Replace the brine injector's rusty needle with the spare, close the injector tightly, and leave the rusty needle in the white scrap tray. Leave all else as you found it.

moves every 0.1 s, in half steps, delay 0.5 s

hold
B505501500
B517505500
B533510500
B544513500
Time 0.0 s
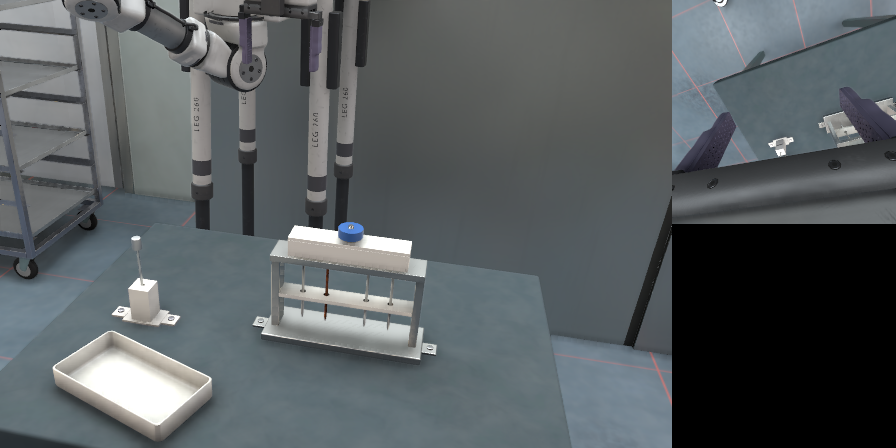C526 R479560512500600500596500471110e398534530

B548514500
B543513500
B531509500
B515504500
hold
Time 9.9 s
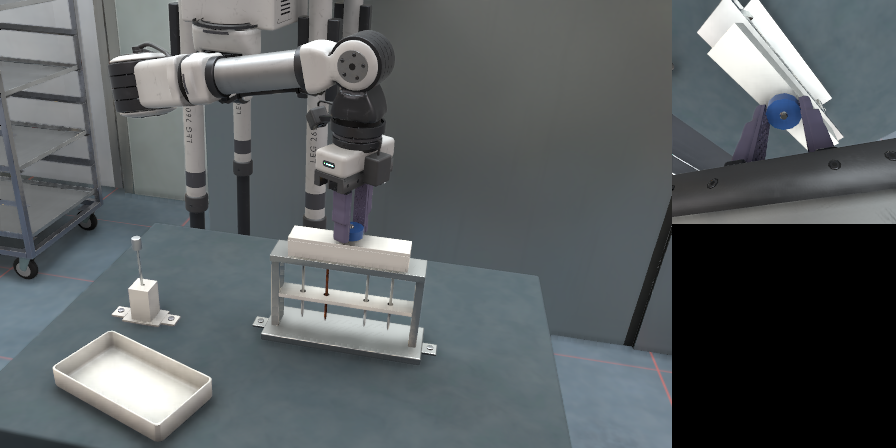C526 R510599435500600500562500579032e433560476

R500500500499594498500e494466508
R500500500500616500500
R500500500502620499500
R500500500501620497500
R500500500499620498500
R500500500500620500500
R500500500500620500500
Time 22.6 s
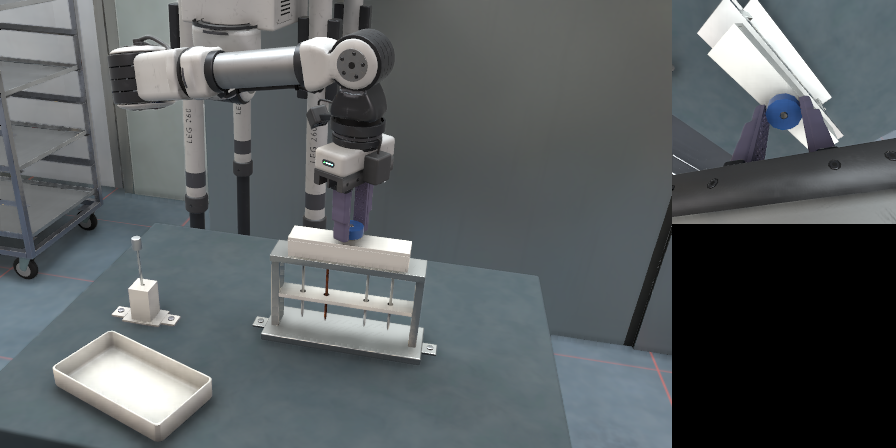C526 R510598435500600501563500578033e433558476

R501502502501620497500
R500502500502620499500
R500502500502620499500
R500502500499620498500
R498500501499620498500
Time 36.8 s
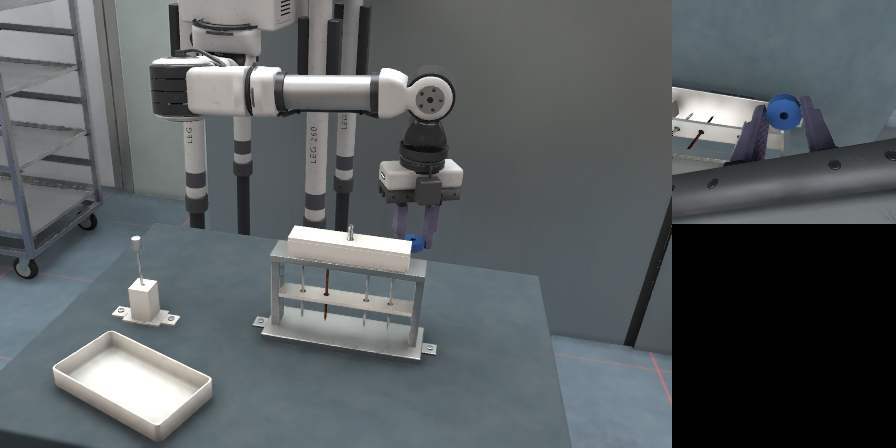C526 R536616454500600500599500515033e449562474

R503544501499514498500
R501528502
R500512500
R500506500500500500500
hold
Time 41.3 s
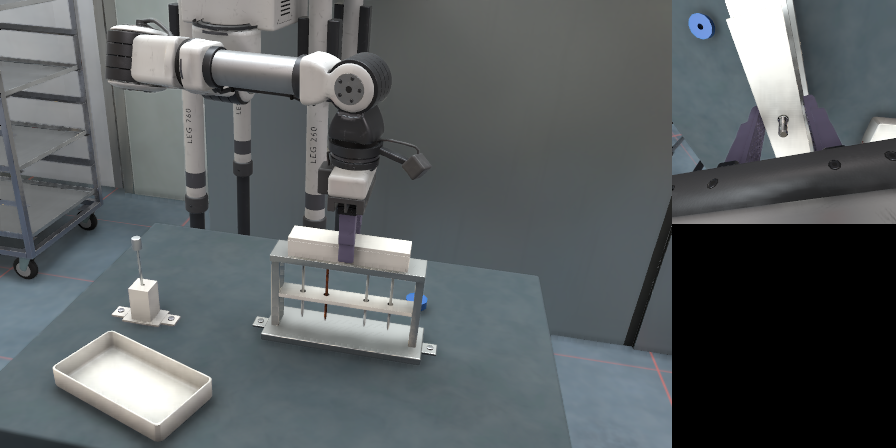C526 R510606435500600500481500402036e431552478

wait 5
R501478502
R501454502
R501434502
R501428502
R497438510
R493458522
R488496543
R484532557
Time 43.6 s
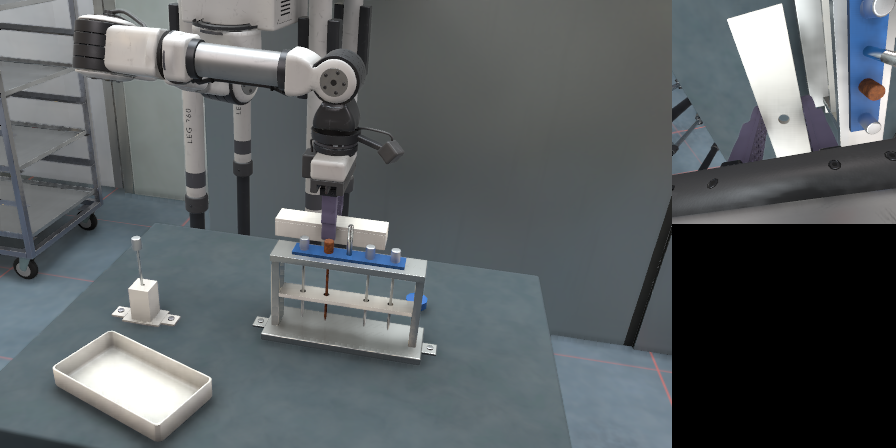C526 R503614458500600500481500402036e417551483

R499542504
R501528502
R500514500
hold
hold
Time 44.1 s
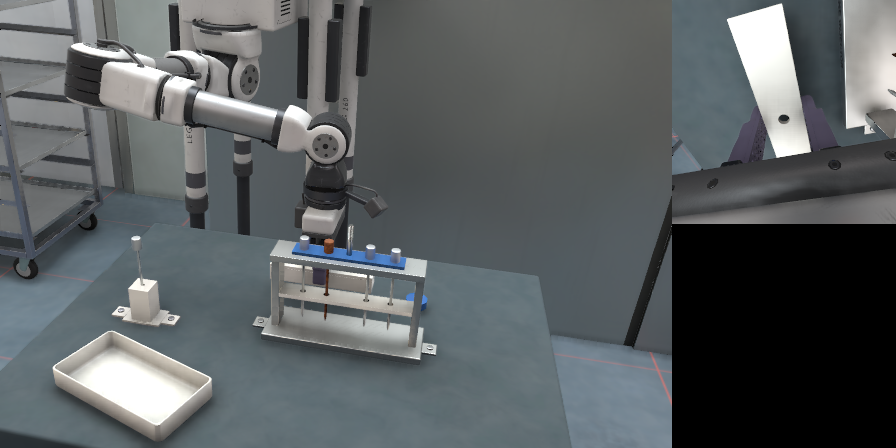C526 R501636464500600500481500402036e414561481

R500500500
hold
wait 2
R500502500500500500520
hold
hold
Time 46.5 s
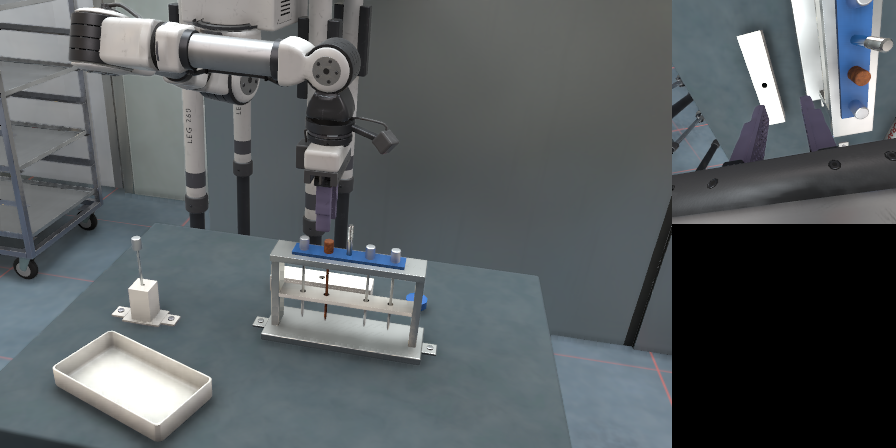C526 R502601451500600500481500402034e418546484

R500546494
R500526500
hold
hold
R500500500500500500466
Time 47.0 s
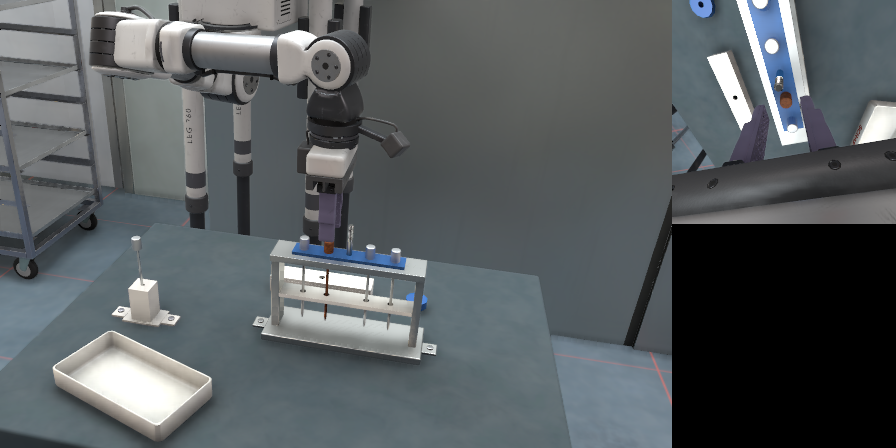C526 R503602436500600501481501402034e425549480

hold
hold
hold
hold
hold
hold
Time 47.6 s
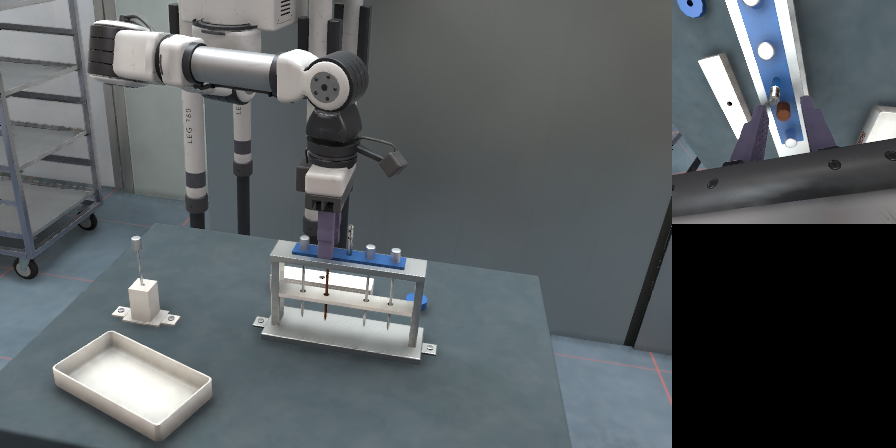C526 R503606436500600500481500402034e424551480

hold
R502478499
R502454499
R500420500
R501394502
R501370502
R501372502
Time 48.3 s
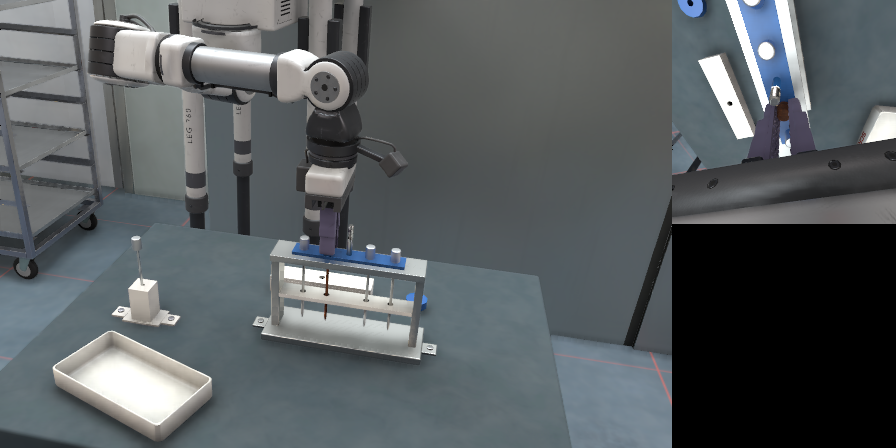C526 R503606436500600501481501402011e424550480

R501384504
R498400501
R482422492496502495500
R462452477497506491500
R438516456498510488500
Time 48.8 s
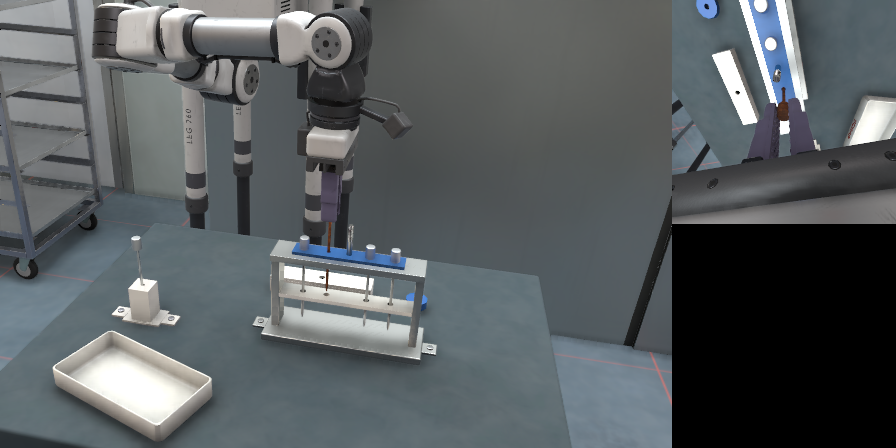C526 R503586436500600501481501402011e428541483

R421538445497512486500
R414536444497514486500
R416530443496514484500
R418538442495512485500
R417542445493512486500
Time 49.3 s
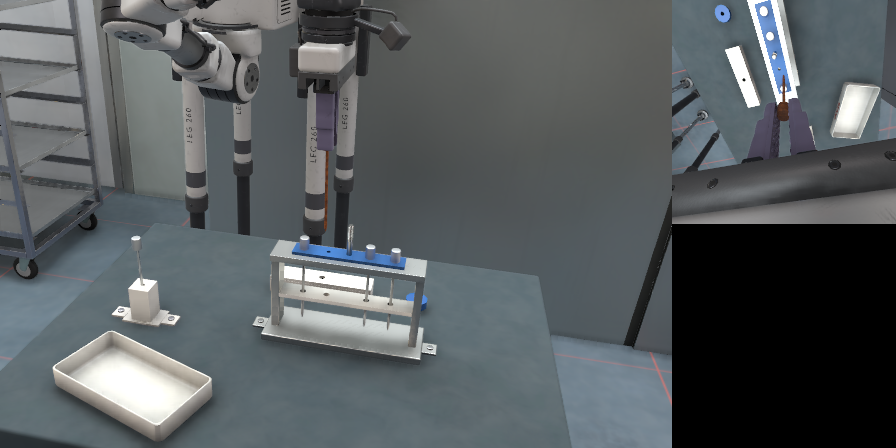C526 R497567432505600498478500402011e425536486

R419544446493514486500
R421548445494514483500
R424554447494512483500
R427558450493512486500
R433564454491512486500
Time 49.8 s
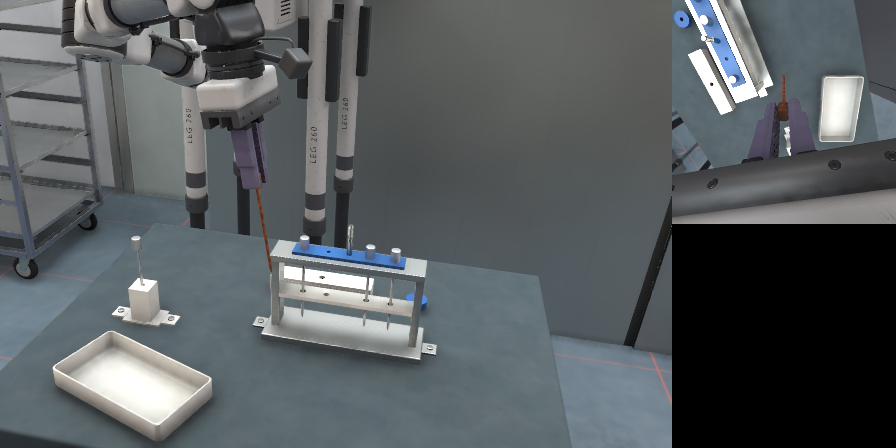C526 R475578417518598494466500406011e408546489

R443568461492512488500
R463560473494510489500
R482544485495506493500
R492524496
hold
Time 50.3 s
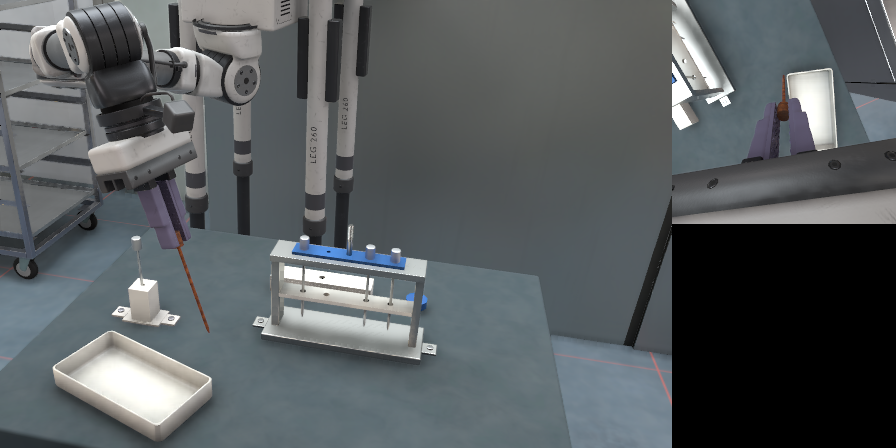C526 R455592403531594485455500411011e397559491

R500500500
hold
R502502499500500500508
R501518502
R498538505
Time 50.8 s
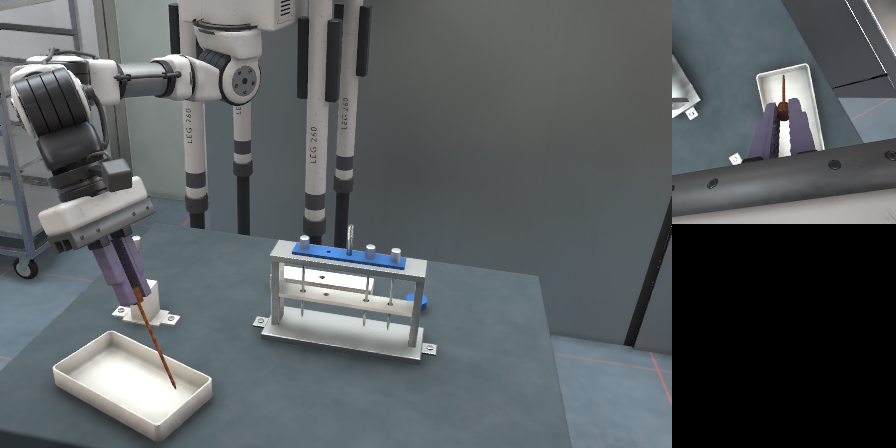C526 R447604398536591479450500413011e393567493

R490546508503500501500
R483546511504500505500
R471542519506500511500
R460538525510500516500
R451544528514500522508
R449554529516500526500
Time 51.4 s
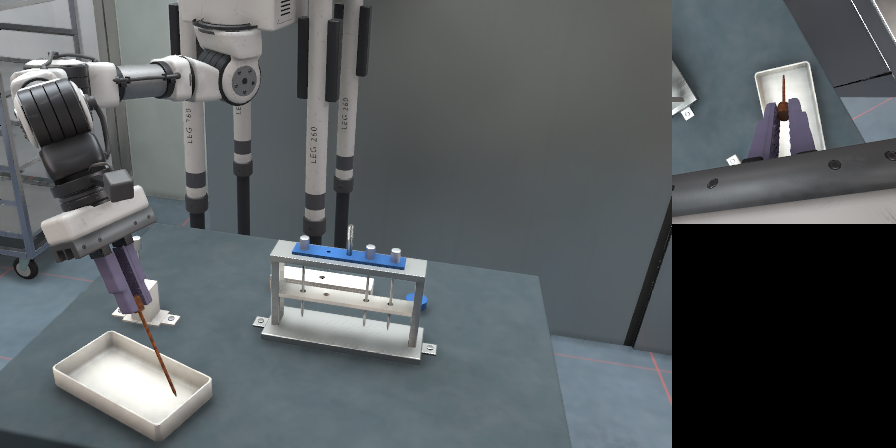C526 R447610399536591479450500413012e392570494

R454562527514500527500
R463566522513500525500
R473562514514502522500
R484554508511502519500
R491542505508500516500
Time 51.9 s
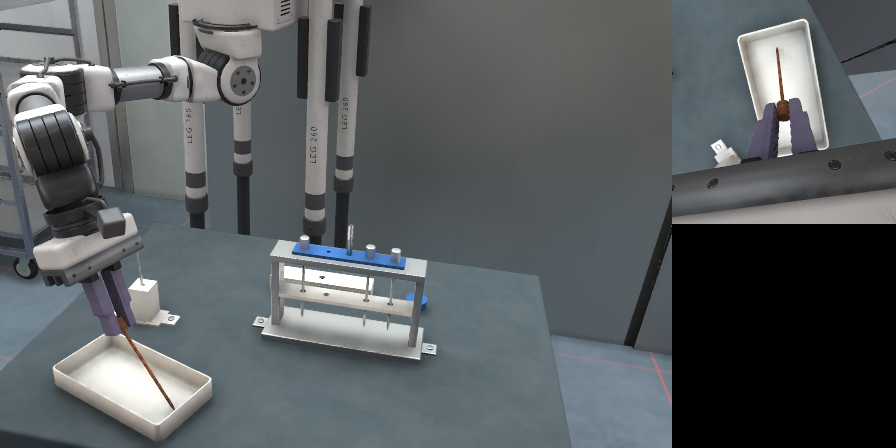C526 R437621405524596486450500413013e390570496

R495532504507500513500
R496518501505500507500
hold
hold
hold
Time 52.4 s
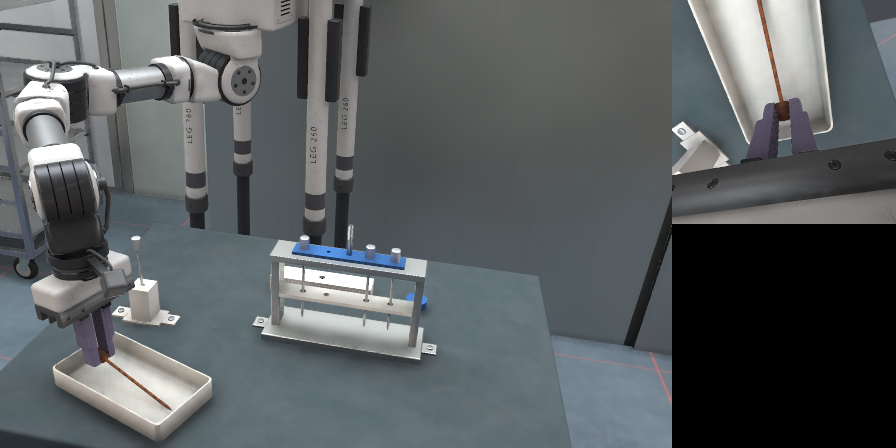C526 R430637409504600497449500414013e393572493

R500500500500500500522
hold
hold
hold
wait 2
R500482500
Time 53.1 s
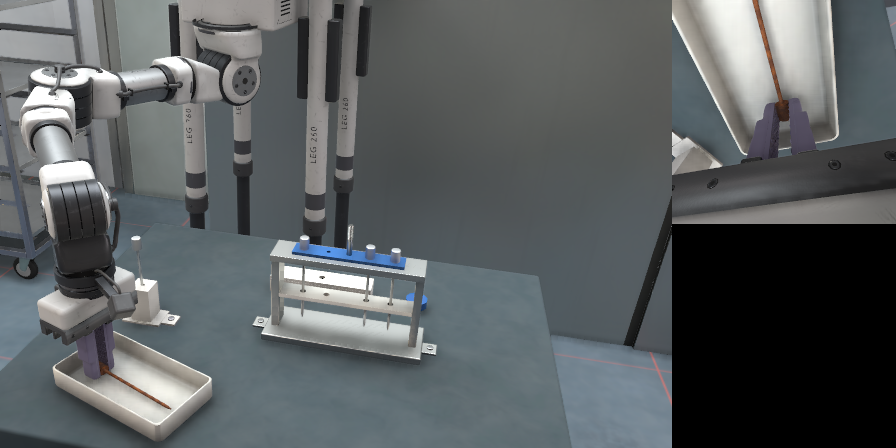C526 R429640410500600500450500414012e394572492

R500450500
R503420508500496500500
R506404521500486500500
R508402540500480500500
R509408556500480500500
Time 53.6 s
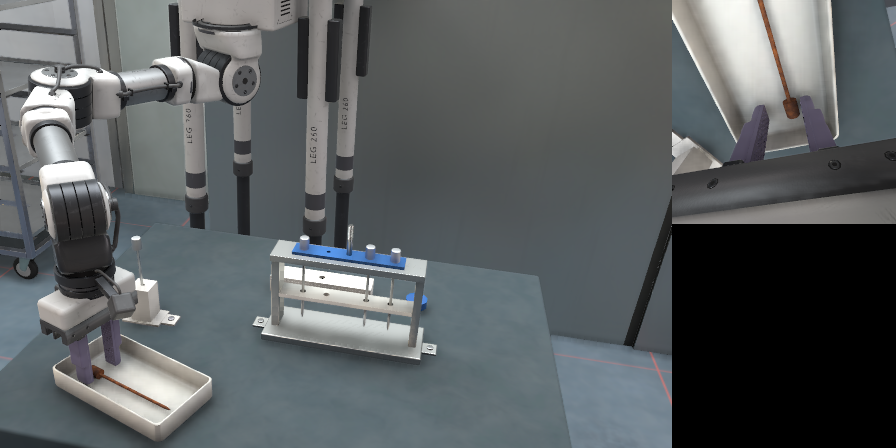C526 R429639409500600500450500414034e394572492

R513416572502480499500
R516424581502478499500
R516440586502478499500
R516458588502480499500
R514484574503484501500
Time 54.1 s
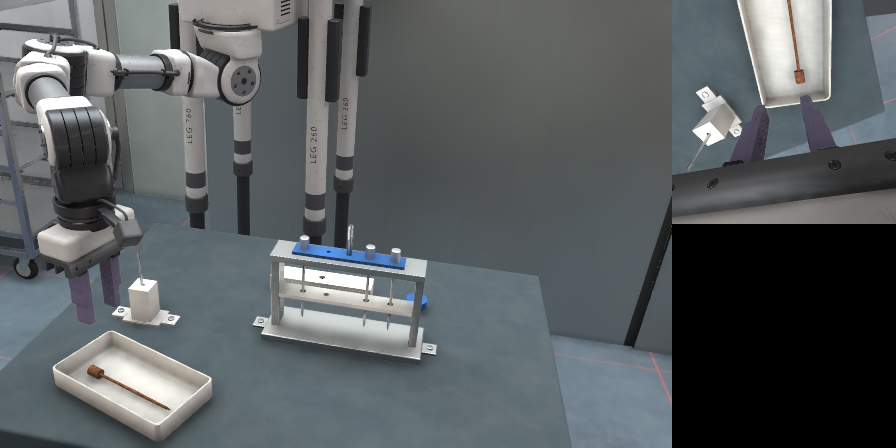C526 R431615417500600499460499408034e390559498

R508510546503490501500
R506522521502494499500
R503514508
hold
hold
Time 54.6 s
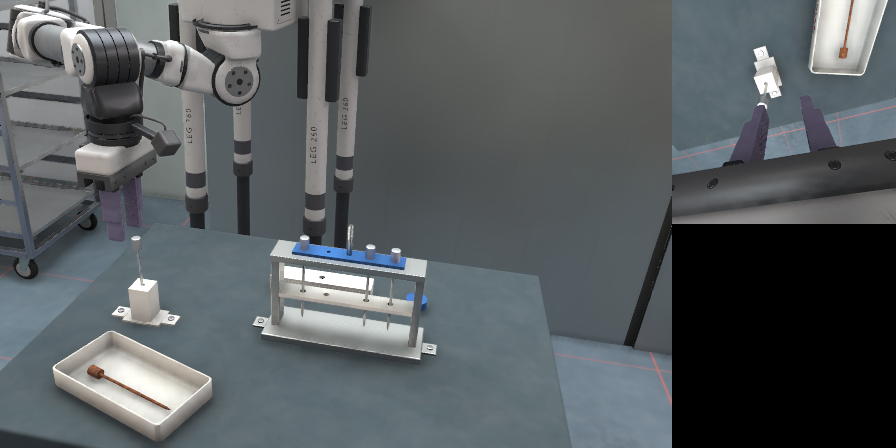C526 R434601439499600499478499402034e381551511

hold
R499516503
R498528507
R498534505
R500530500
R500518500
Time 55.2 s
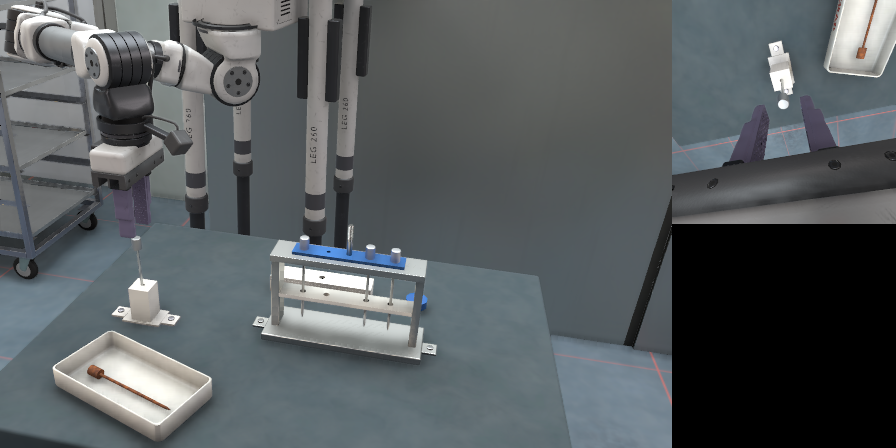C526 R435604442500600500481500402034e380552512

hold
hold
R500500500500500500466
hold
hold
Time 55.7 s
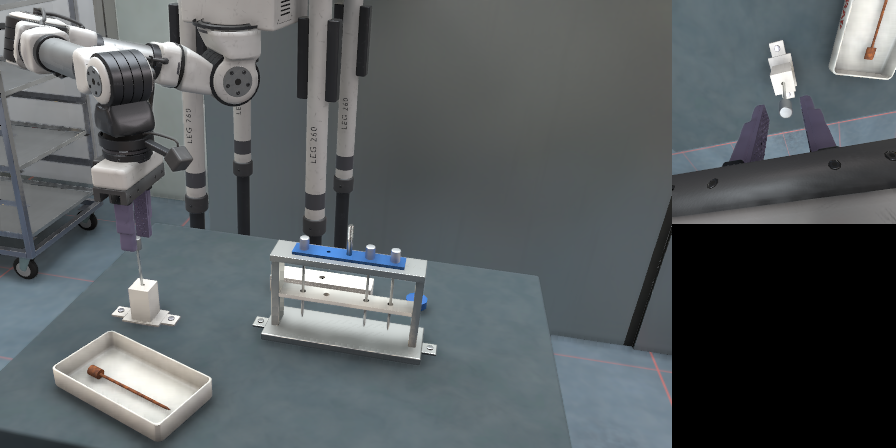C526 R435610442500600500481500402034e378555512

hold
hold
hold
hold
hold
R500476500
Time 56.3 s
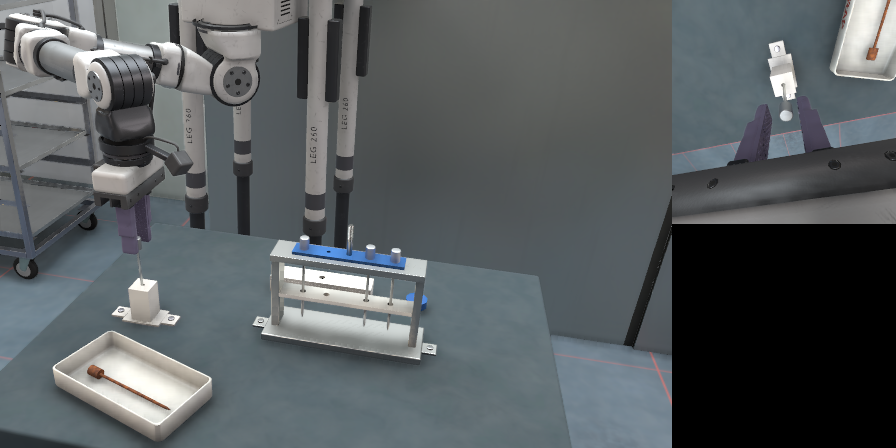C526 R435611443500600500481500402014e378555512

R502450499
R503428501
R504420501
R517420500
R533424497
R556432495
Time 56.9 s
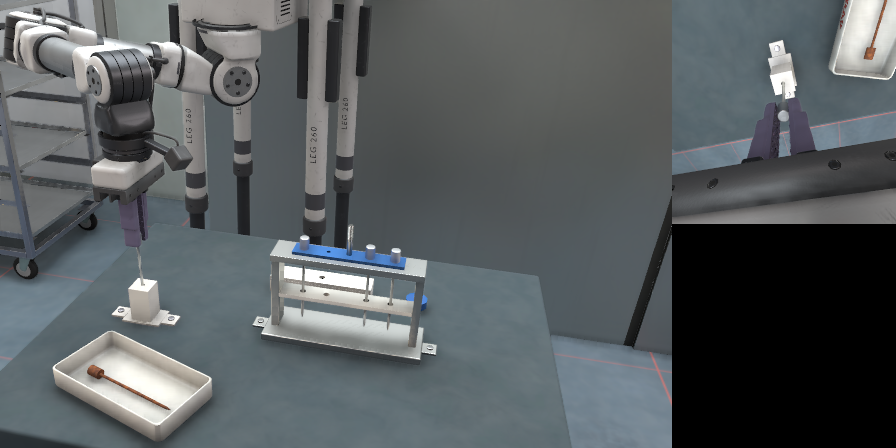C526 R435606442500600500481500402011e379553512

R574436493
R584444491
R588450492
R591458493
R593462492
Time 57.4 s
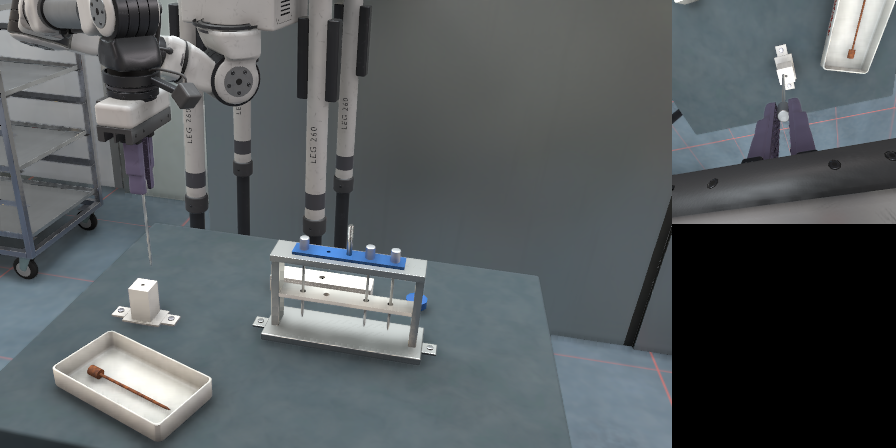C526 R442585442500600500481500402011e385543510

R596466489
R598470490
R599478492
R597484491
R596496489
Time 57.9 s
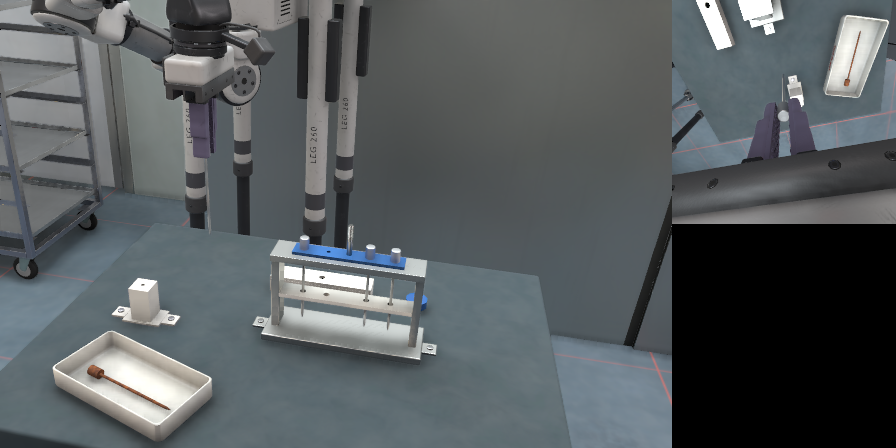C526 R465572440499600500481500402011e402534499

R590508491
R570524494
R543536495
R518534498500500500500
R506524498
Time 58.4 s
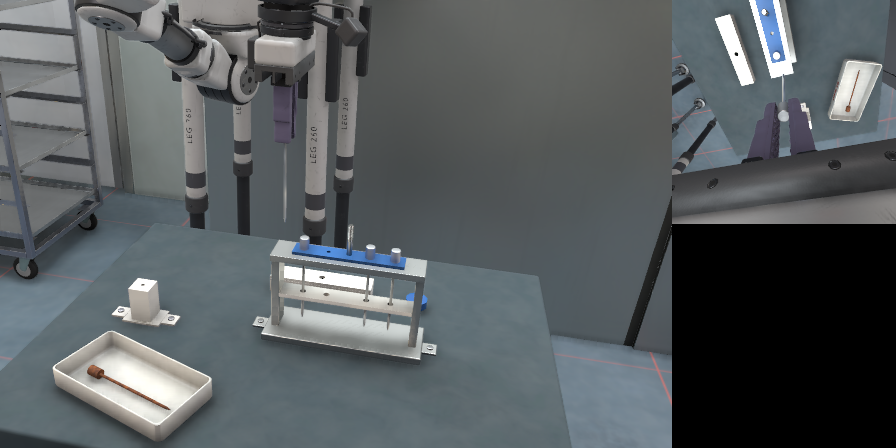C526 R492567437499600501481500402011e423531489

hold
R498504501
hold
R500500500
hold
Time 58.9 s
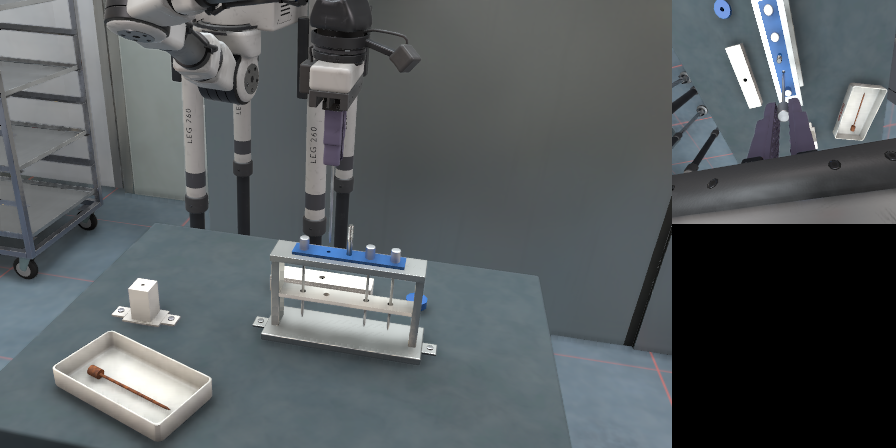C526 R503574436499600500481500402011e431534485

R500504500501500502500
R500510500
R500520500
R500532500
R499550498
R500568500
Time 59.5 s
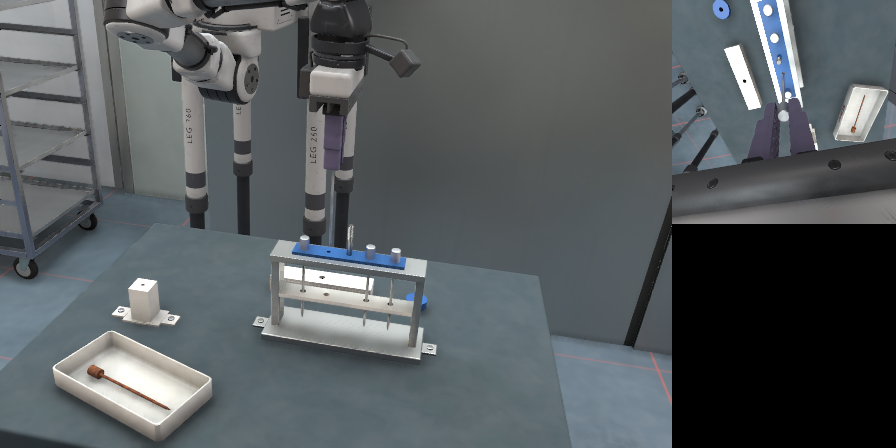C526 R503575436499600500481500402011e431535485

R500578500
R500580500
R499580498
R499576498
R500562500
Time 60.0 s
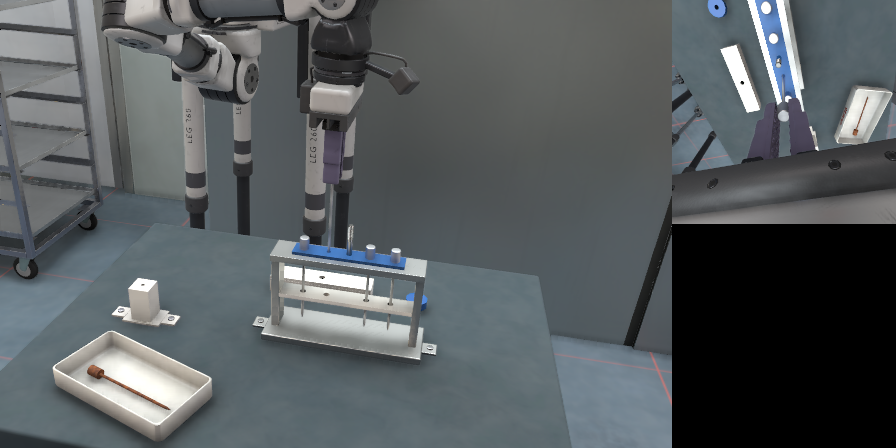C526 R503583436498600500481500402011e429539484

R500546500
R500534500
R500528500
R500518500
R500516500501500502500
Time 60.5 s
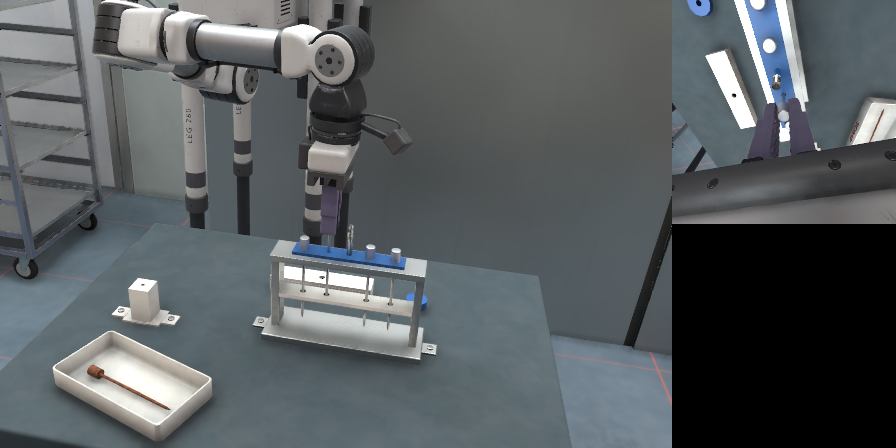C526 R503601436498600501481500402011e426546481

hold
hold
R500510500
R500504500500500500523
R500502500
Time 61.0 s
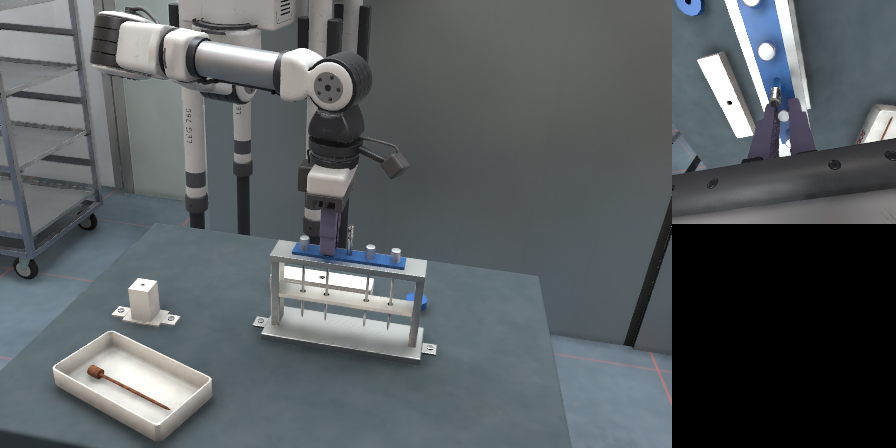C526 R503606436498600500481500402011e426548481

hold
hold
hold
hold
R500496500
R500478500
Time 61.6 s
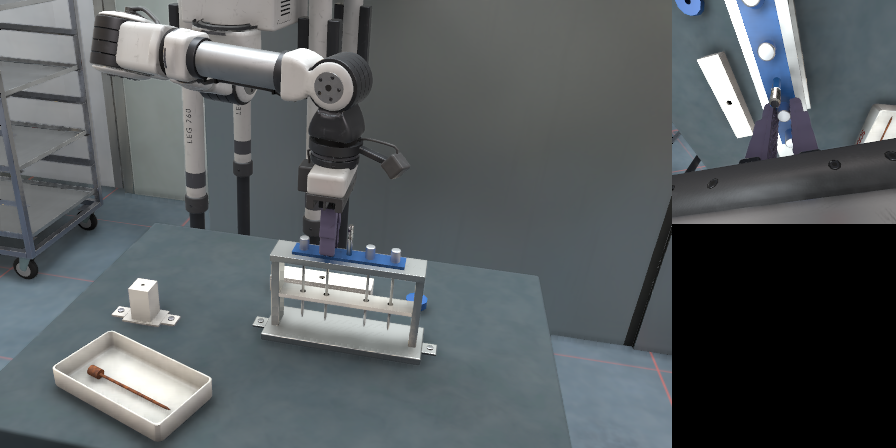C526 R503606436498600500481500402029e426548481

R501458502500500500526
R500444513
R498444530
R497470556e474492511
R495506576e463524503
R494544579
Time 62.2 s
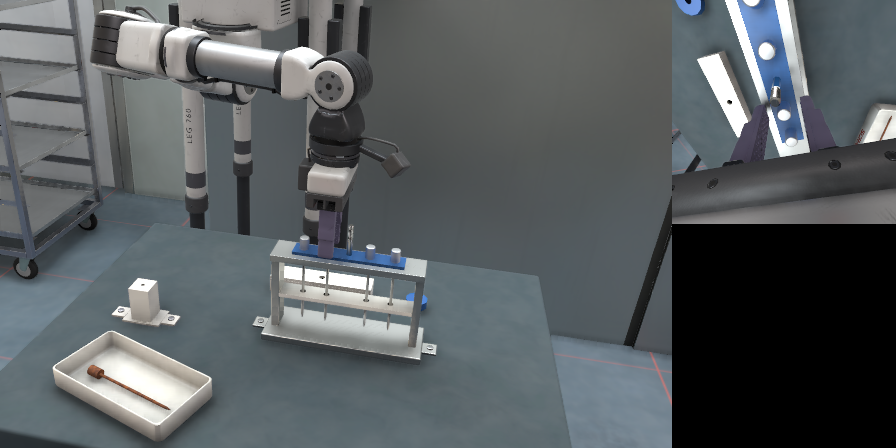C526 R503603436498600500481500402034e426546481

R496568572501500497500
R496586561
R498594547
R497598533
R499594522499500498500
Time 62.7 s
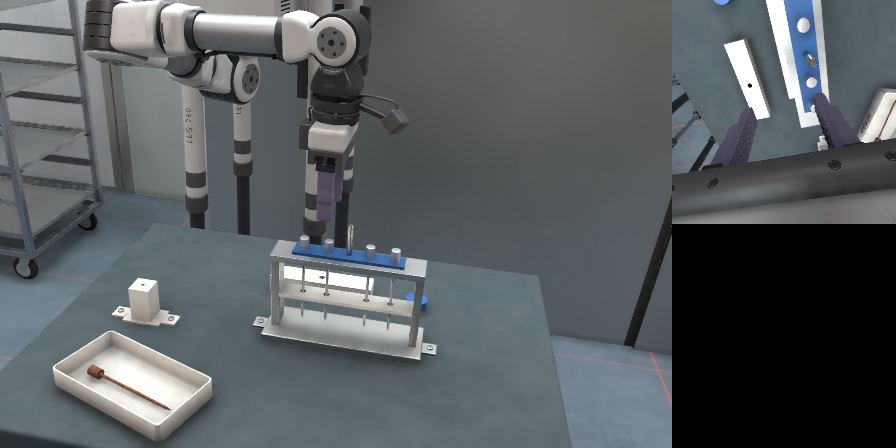C526 R502596449498600500481499402060e419546484

R500574513
R500550506
R499524503
hold
R500500500
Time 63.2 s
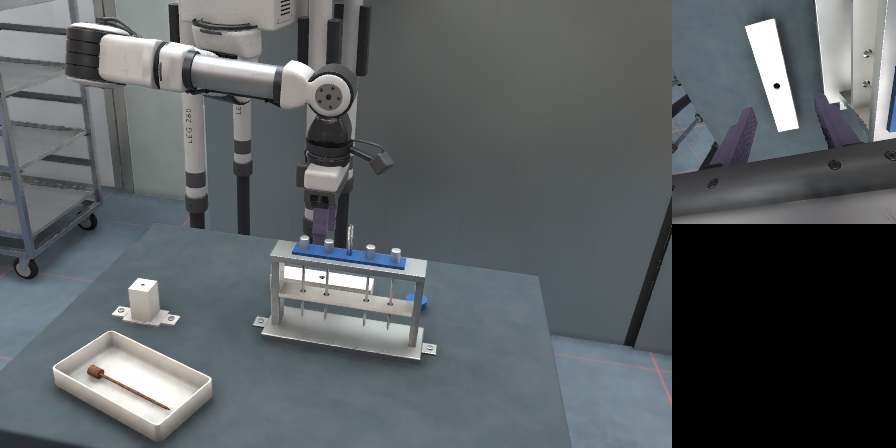C526 R501620463499600500481500402060e414556483

hold
R500504500
R500520500
R501538502
R503546501
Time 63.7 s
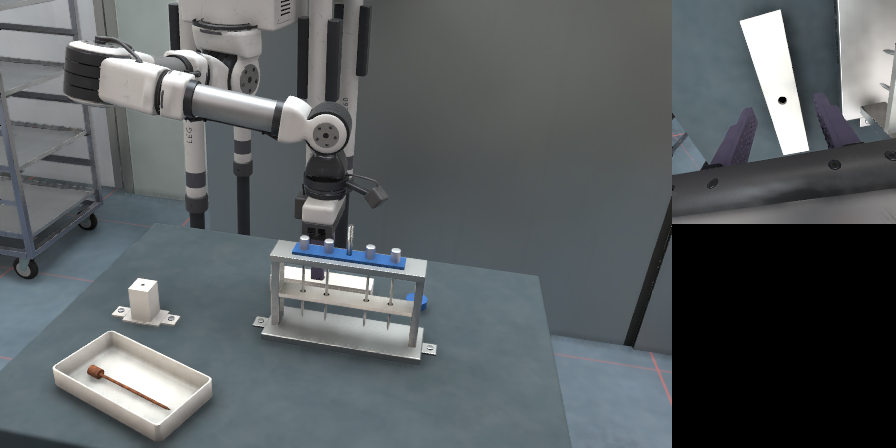C526 R501629464500600500481500402060e414559482

R501542502
R500524500
hold
hold
R500500500500500500471
hold
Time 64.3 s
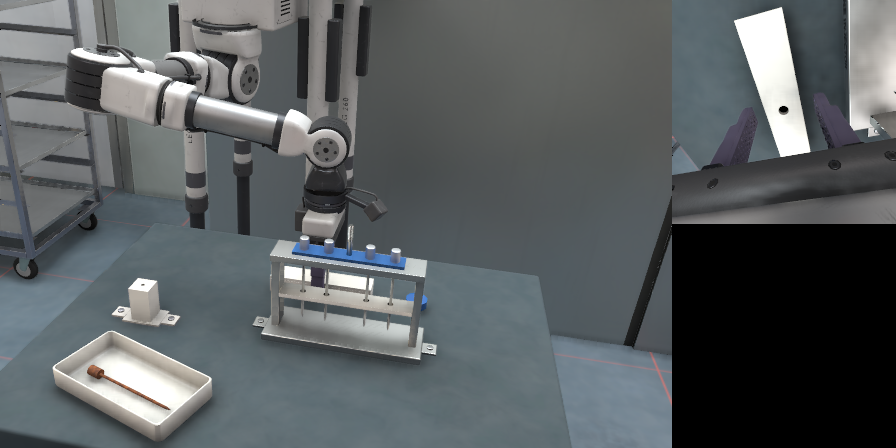C526 R501637464500600500481500402060e414563481

hold
hold
hold
hold
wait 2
R500500500500500500493
